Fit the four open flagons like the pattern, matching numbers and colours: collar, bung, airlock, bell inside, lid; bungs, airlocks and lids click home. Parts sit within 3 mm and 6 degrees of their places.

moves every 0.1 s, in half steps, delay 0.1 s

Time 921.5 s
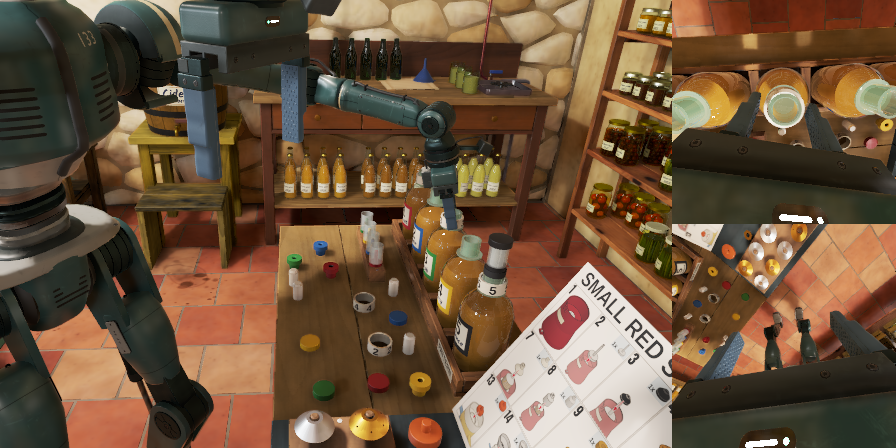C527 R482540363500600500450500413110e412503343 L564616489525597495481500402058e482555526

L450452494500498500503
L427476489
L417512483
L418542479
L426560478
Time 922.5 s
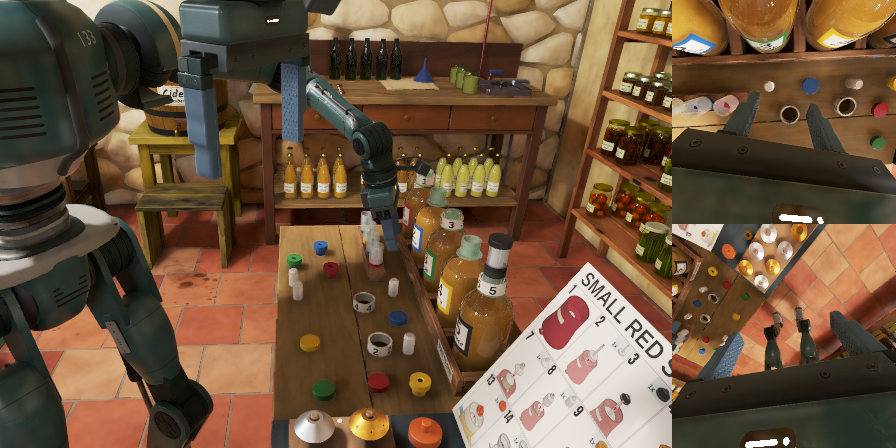C527 R482540363500600500450500413110e412503343 L530631481526597496482501402061e472555539

L452584484
L459574487
L471558490
L483536494
hold
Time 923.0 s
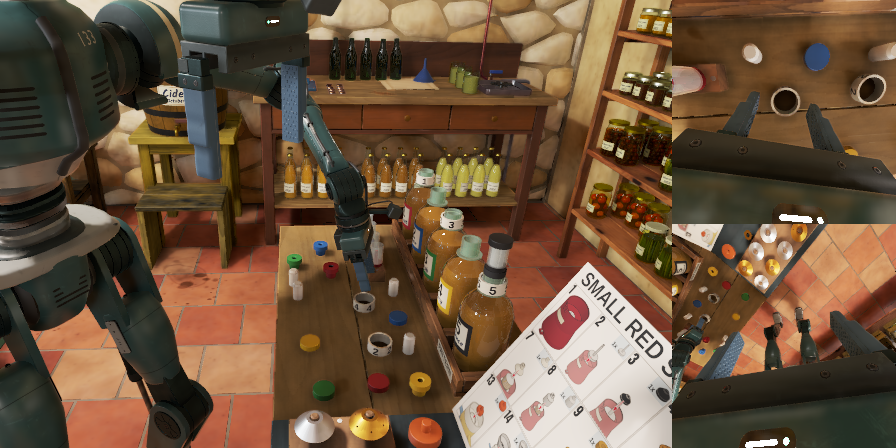C527 R482540363500600500450500413110e412503343 L520651477526597496483500402061e472562537

L498502500
hold
hold
L502520496
L503538494
L501544496
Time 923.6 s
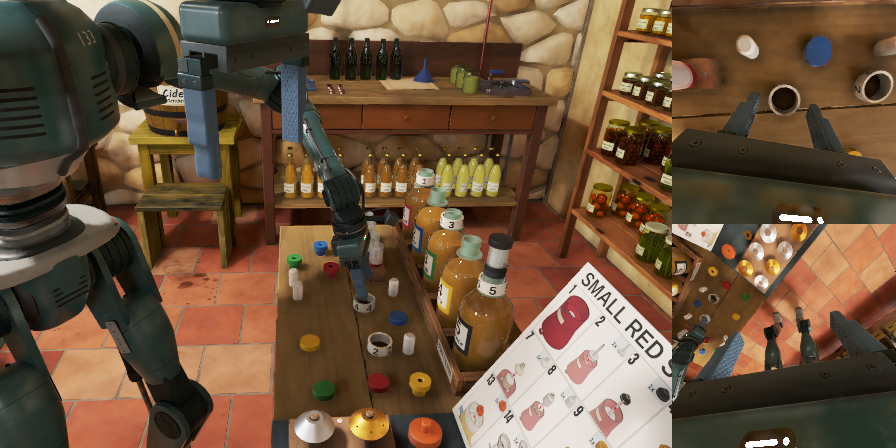C527 R482540363500600500450500413110e412503343 L520655476526597496483501402061e472565535

L500538500
L500526500
L500514500
hold
hold
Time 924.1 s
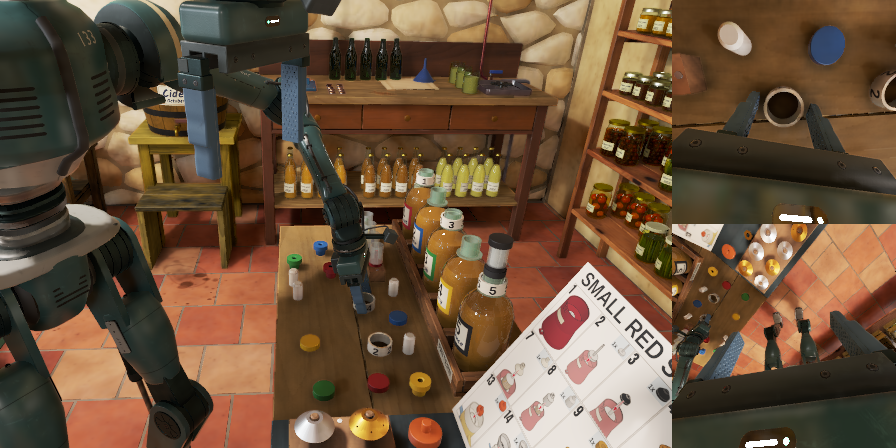C527 R482540363500600500450500413110e412503343 L520662476526597496483501402061e472568533

L500500500500502500483
hold
hold
hold
L502496500
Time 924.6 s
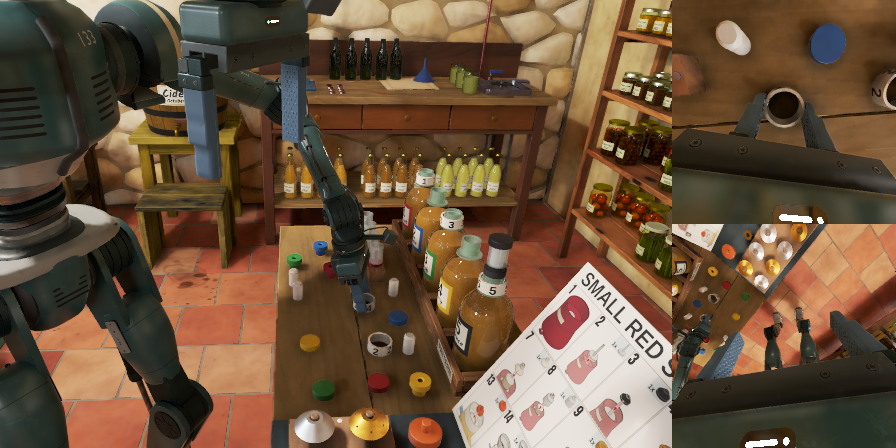C527 R482540363500600500450500413110e412503343 L520662476526597496482501402046e472568533

L506480499500498500500
L514458498500496500500
L527432493500488500500
L537412491500480500500e514468502
L540402489500476500500
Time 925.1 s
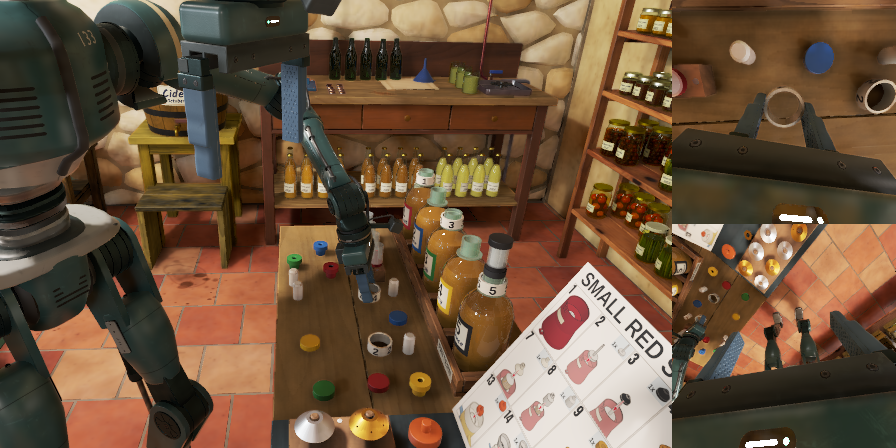C527 R482540363500600500450500413110e412503343 L524650475526597497488500401046e474563534

L540402489500476500500
L542402485500476500500
L549404482500476500500
L553408479500476500500
L559412477500476500500
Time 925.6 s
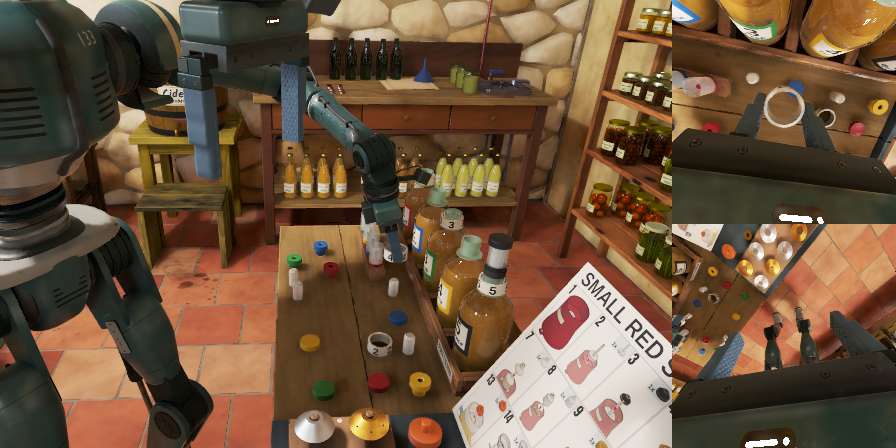C527 R482540363500600500450500413110e412503343 L536623471526597503511500401046e479558529

L568422474500476500500e537486444
L576434472500476500500
L589450469500476500500
L591468467500478498500
L572486473502484498500
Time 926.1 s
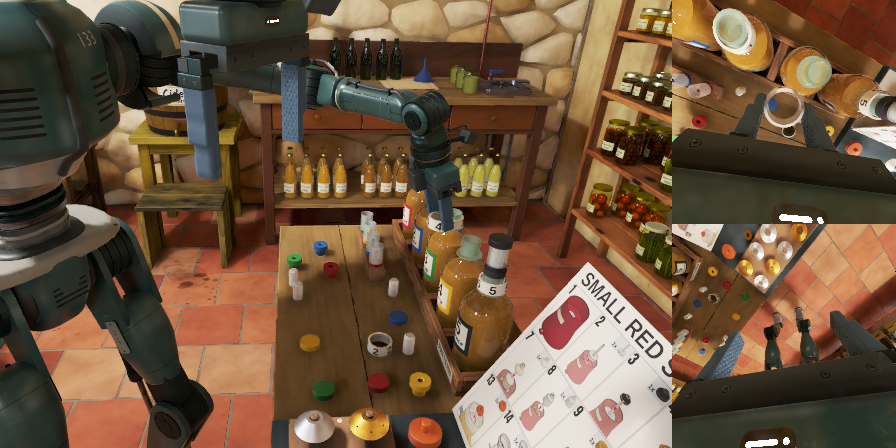C527 R482540363500600500450500413110e412503343 L557605464524597508534500406046e490555508

L549498482502492498500
L525502493500496498500
hold
L502502500
hold
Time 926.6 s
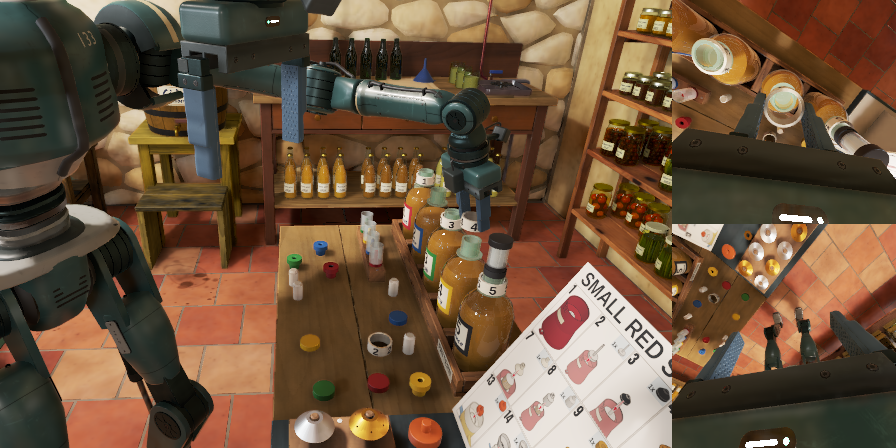C527 R482540363500600500450500413110e412503343 L566604460523597510540500408046e492554499

L500504500
L500512498
L500522498
L500526498
L500524500
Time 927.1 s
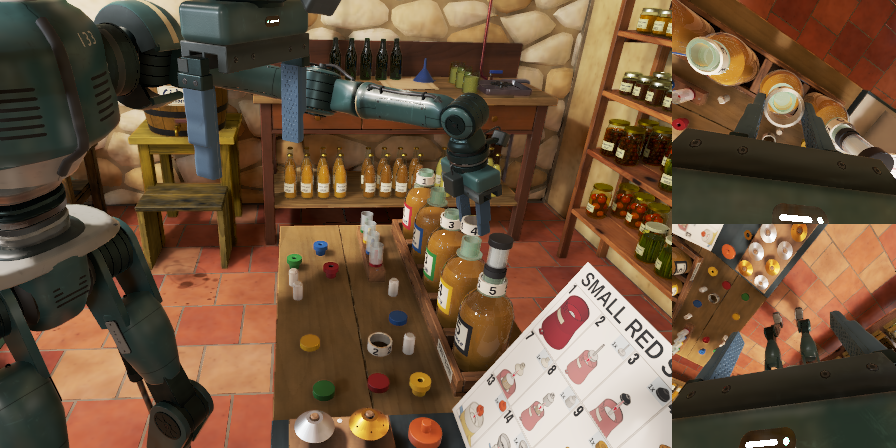C527 R482540363500600500450500413110e412503343 L566607460524597510540500408046e492556498

L500526500
L500528500
L500530500
L500528500
L500524500
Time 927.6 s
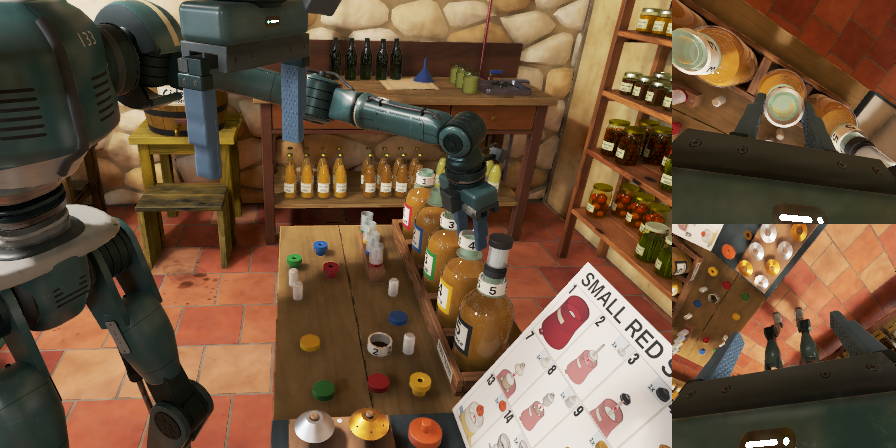C527 R482540363500600500450500413110e412503343 L566615460524597510540500408046e491559497

L500518500
hold
L500502500
hold
hold
L500502500500500500512
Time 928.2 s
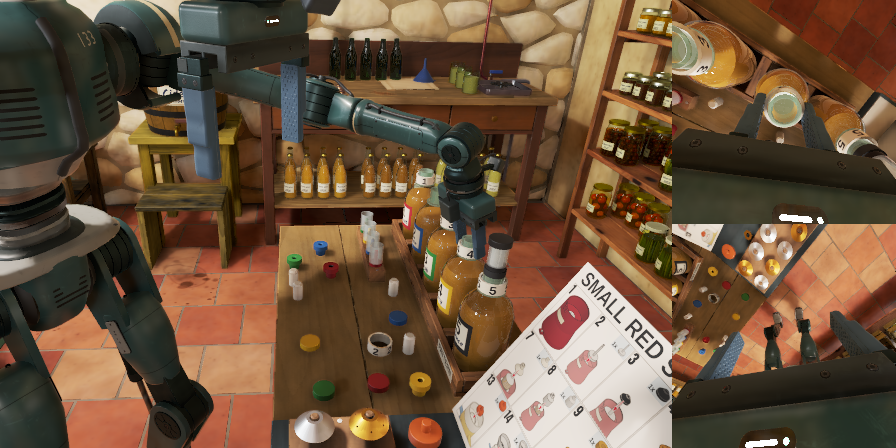C527 R482540363500600500450500413110e412503343 L566618460524597510540500408046e491560497

hold
hold
hold
L500486500
L500460500
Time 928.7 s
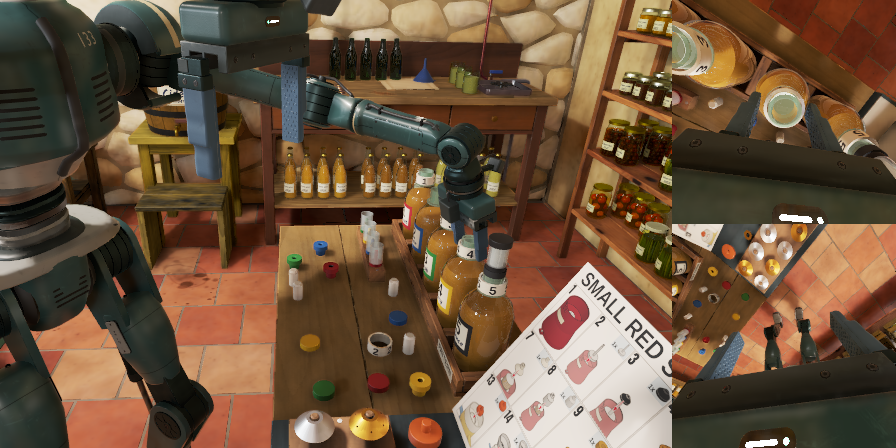C527 R482540363500600500450500413110e412503343 L566617460524597510540500408058e491560497

L481454491500504500500e501480524
L447474477500512500503e494492544
R500500500 L425508470500518500500
L420544467500522502500
L423566468500524502500
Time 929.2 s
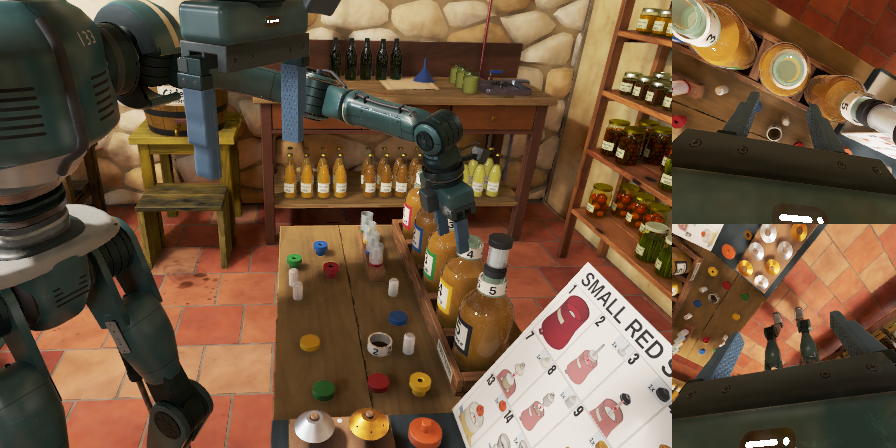C527 R482540363500600500450500413110e412503343 L552615454525596508528500404061e489560507

L427576470500524502500
L433580473500522500500
L437584474498522500500
L439586474498524502500e485530504
L443588476500524502500e488528498
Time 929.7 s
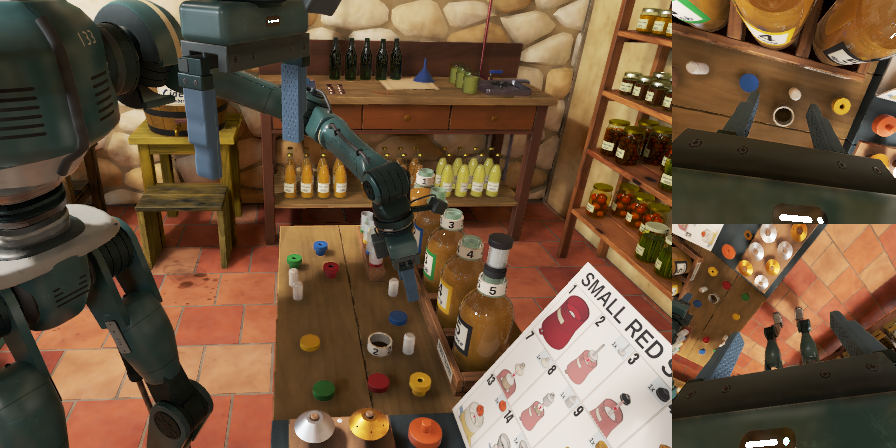C527 R482540363500600500450500413110e412503343 L534637446526597501506500400061e484569511

L450578479500520500500
L464560485500514500500
L479536491500508500500
L492516497
hold
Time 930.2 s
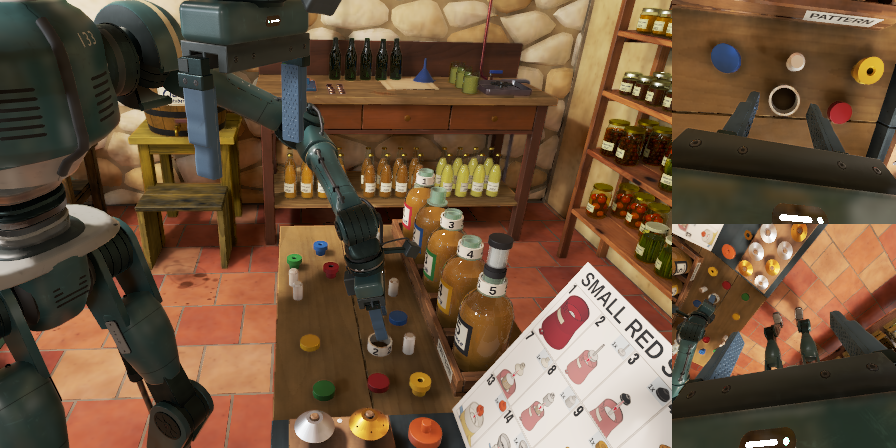C527 R482540363500600500450500413110e412503343 L525651443526597499494500400061e482575509

L500500500
hold
L500510498
L501528496
L501542496
L500544498
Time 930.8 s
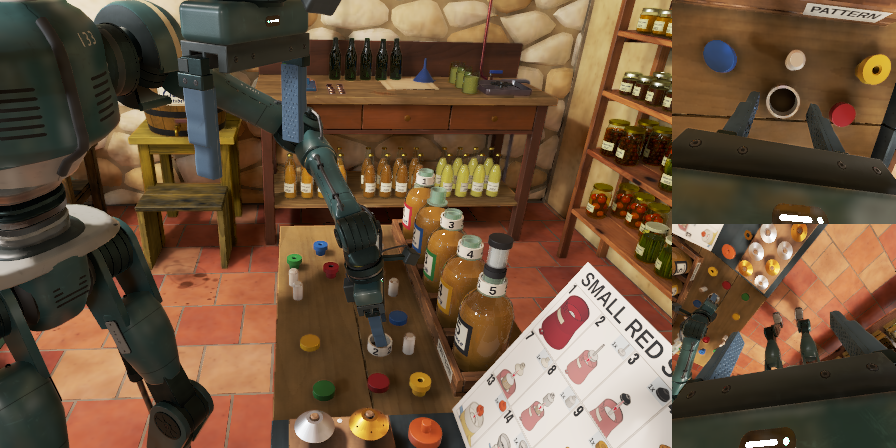C527 R482540363500600500450500413110e412503343 L525657442526597499495500400061e481577507

L500534500
L500520502
L500508500
hold
hold
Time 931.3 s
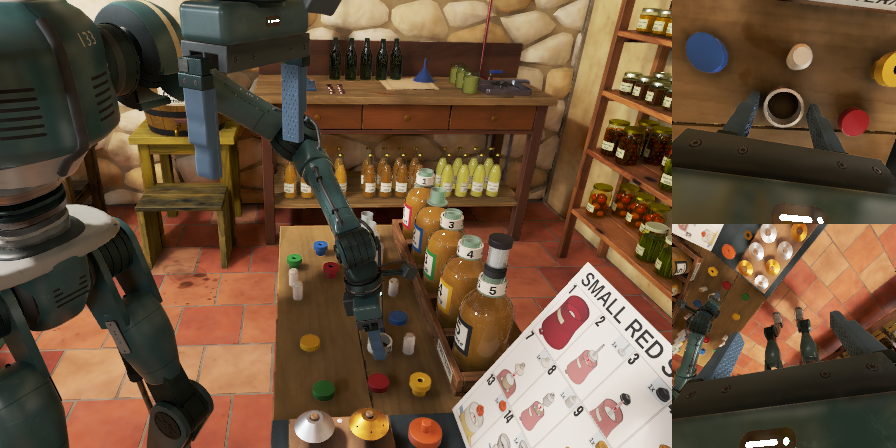C527 R482540363500600500450500413110e412503343 L525662442526597499495500400061e480580505

L500500500500500500483
hold
hold
hold
L502496500
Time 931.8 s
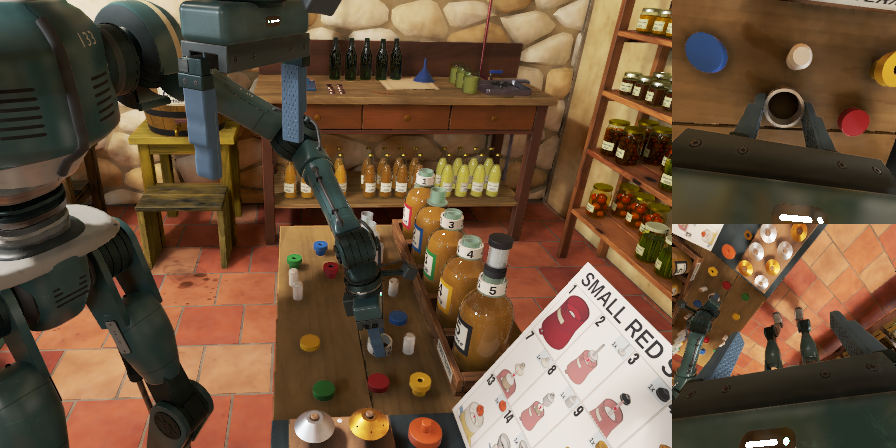C527 R482540363500600500450500413110e412503343 L525662442526597499495500400045e480580505

L501482504
L505462509
L511440524500498500500
L517424542500494500500
L517420555500494500500e505450555
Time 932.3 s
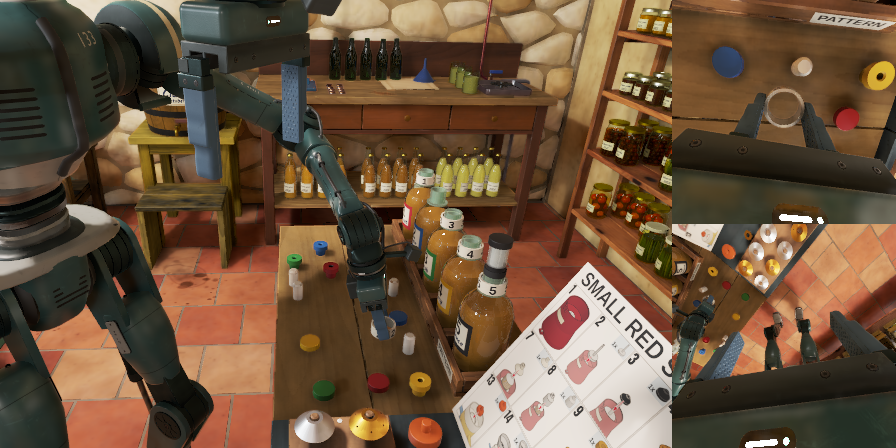C527 R482540363500600500450500413110e412503343 L528649448526597499496500400045e481574513

L521422559500494500500
L522430565500494502500
L521434571500494502500
L523438574500494500500
L525440576
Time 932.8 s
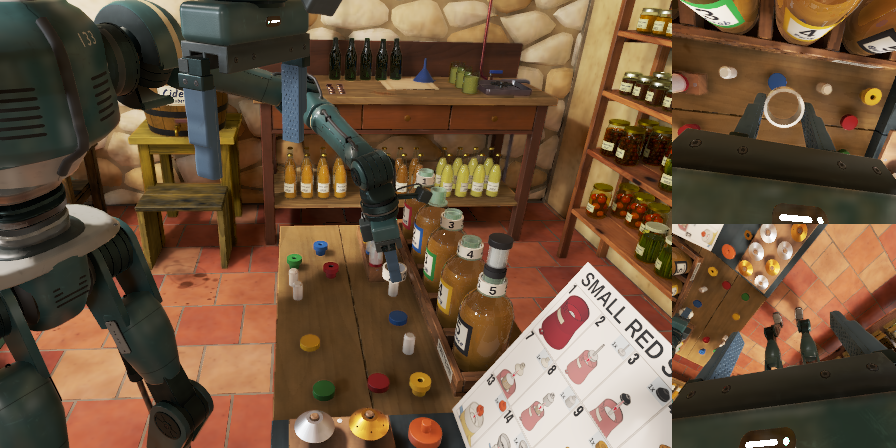C527 R482540363500600500450500413110e412503343 L533630466526597500502500400045e479561528

L526444578500496500500
L528448580502494500500
L530452582502494500500
L531454585500494500500
L533456585500494500500
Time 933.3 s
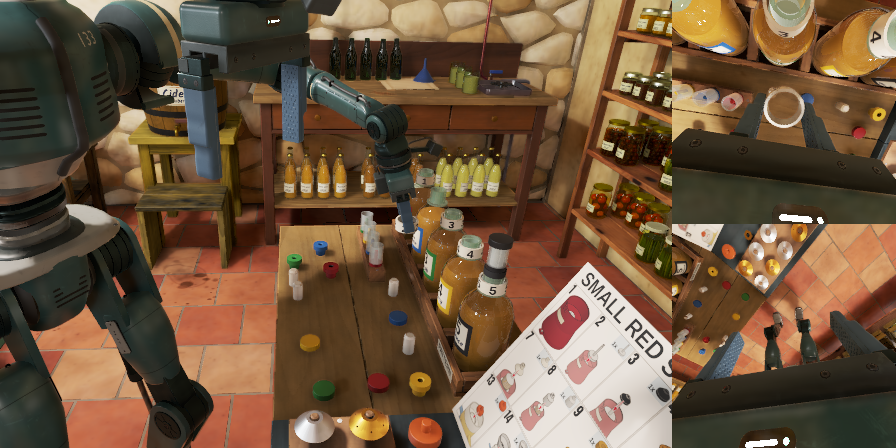C527 R482540363500600500450500413110e412503343 L541615489526597502507500400045e473551540

L536458583500494500500
L540464584502494500500
L544468582502494500500
L553474577500494500500
L561478570
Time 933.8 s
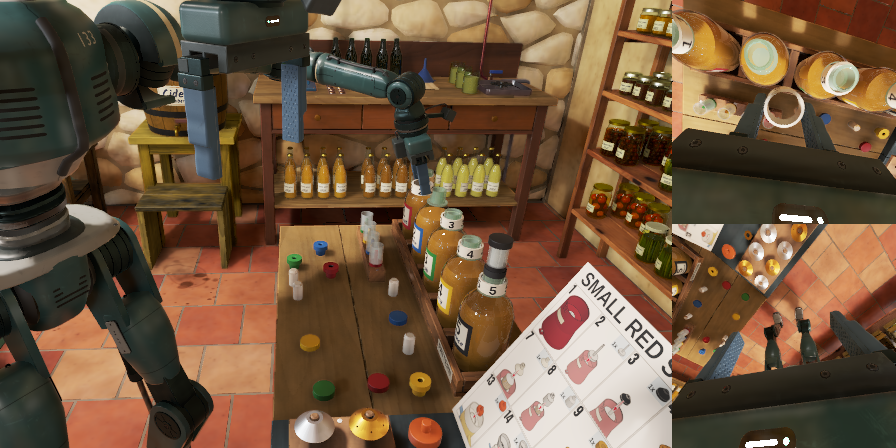C527 R482540363500600500450500413110e412503343 L553606511525597503512500401045e471547543

L554490547502498500500e521504475
L539498523502498500500
L521502507
L508502501
hold
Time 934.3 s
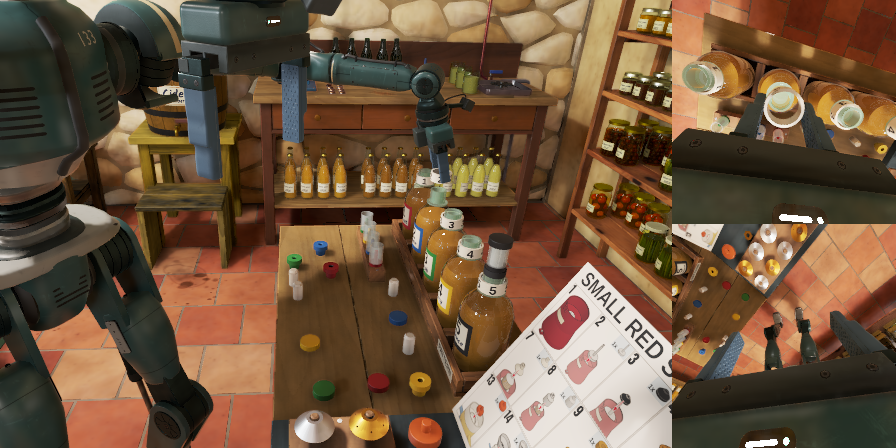C527 R482540363500600500450500413110e412503343 L562604518525597503513500401045e476548537

hold
L498510502
L497518506
L498524504
L500524502
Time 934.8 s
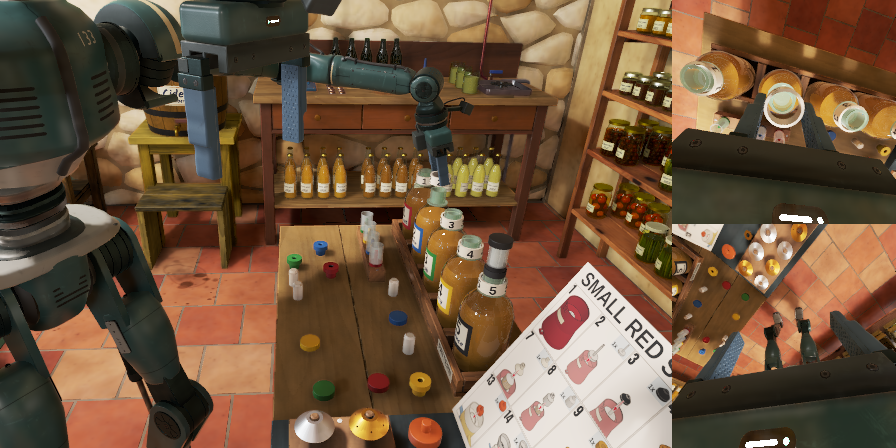C527 R482540363500600500450500413110e412503343 L562608519525597503513500401045e475549538

L500526500
L500528500
L500530500
L500530500
L500524498
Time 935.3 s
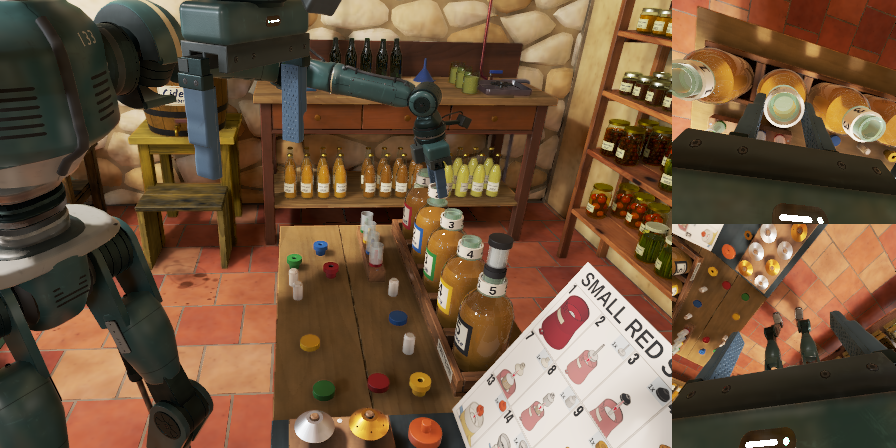C527 R482540363500600500450500413110e412503343 L562616519525597504513500401045e476552537

L500516500
L500508500
hold
L500500500
hold
L500500500500500500512
hold
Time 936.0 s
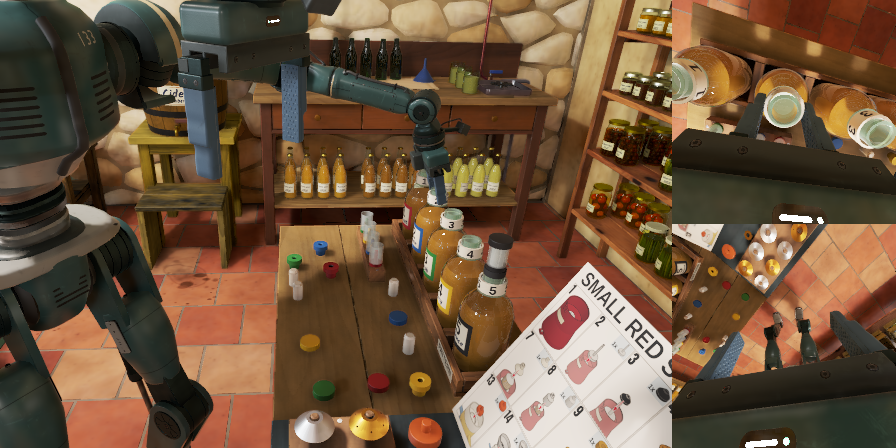C527 R482540363500600500450500413110e412503343 L562618519525597503513500401046e476552536

hold
hold
L500496500
L500474500
L494454501500500500492
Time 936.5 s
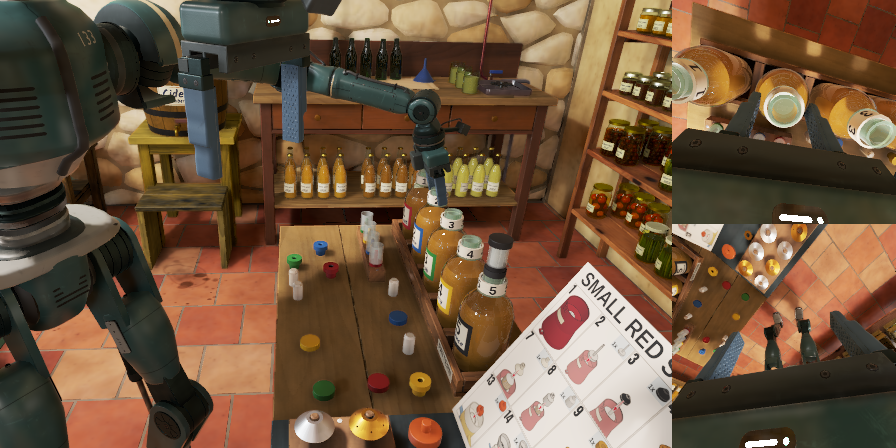C527 R482540363500600500450500413110e412503343 L562617519525597504513500401057e476552537

L464454501500498500500
L431468503500496500500
L410496509500494500500
L404522512498494500500
L405542514498494500500
